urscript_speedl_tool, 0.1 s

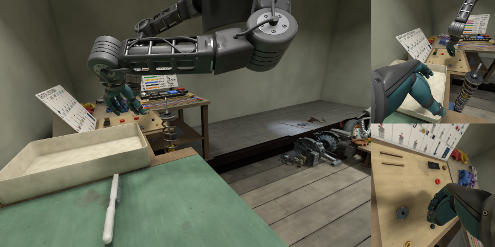R -284 270 974, 36 92 14, -83 24 51, 12, tips 15 31 125, 24 56 125, 6 59 126, -10 42 56. L -193 150 578, 30 87 39, 79 0 -61, 91, tips 15 6 124, 21 -99 125, 4 -100 125, -13 -99 121. Base. Camera 1182, -2 35 94, 100 7 0

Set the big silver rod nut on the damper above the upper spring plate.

speedl(in_tool([0.017, -0.056, -0.031, 0.20, -0.46, -0.85]), a=5) # right
rq_move(255) # right
set_thumb([0.000, 0.000, 0.000]) # right
set_index([0.000, 0.000, 0.000]) # right
set_middle([0.000, 0.000, 0.000]) # right
set_ring([0.000, 0.000, 0.000]) # right
speedl(in_tool([0.000, 0.000, 0.000, 0.00, 0.00, 0.00]), a=5) # left
rq_move(14) # left
set_thumb([0.000, 0.000, 0.000]) # left
set_index([0.000, 0.000, 0.000]) # left
set_middle([0.000, 0.000, 0.000]) # left
set_ring([0.000, 0.000, 0.000]) # left
set_base([0.000, 0.000, 0.00])
